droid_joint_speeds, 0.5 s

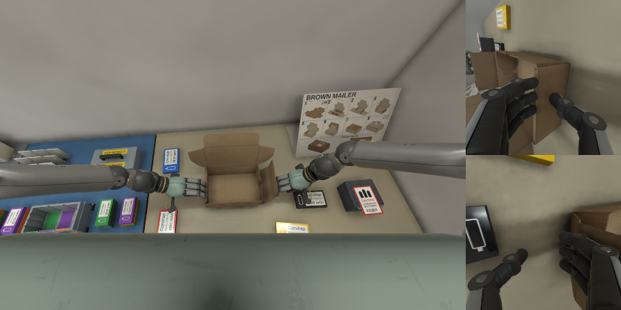R joints 67 56 -115 101 -33 0 34, 392 -210 51, -3 42 -91, -6 90 43, 45, tips 0 -32 145, 23 30 147, 0 30 146, -23 30 146. L joints 58 57 -116 101 -8 16 35, 371 128 74, 4 -77 -63, -1 63 -77, 16, tips 0 18 145, 23 -16 146, 0 -16 147, -23 -16 147. Torso joints 903. Base. Head 0 60. Camera 118 0 813, 50 0 -87, 0 -100 0

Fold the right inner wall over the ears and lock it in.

[-0.11, 0.08, 0.11, 0.00, 0.23, 0.42, -0.07, 0.64, 0.000, 0.000, 0.000, 0.000, 0.000, 0.000, 0.000, 0.000, 0.000, 0.000, 0.000, 0.000, -0.01, -0.01, 0.00, -0.01, 0.00, 0.00, 0.00, 0.99, 0.000, 0.000, 0.000, 0.000, 0.000, 0.000, 0.000, 0.000, 0.000, 0.000, 0.000, 0.000, 0.003, 0.000, 0.000, 0.000, 0.00, 0.00]
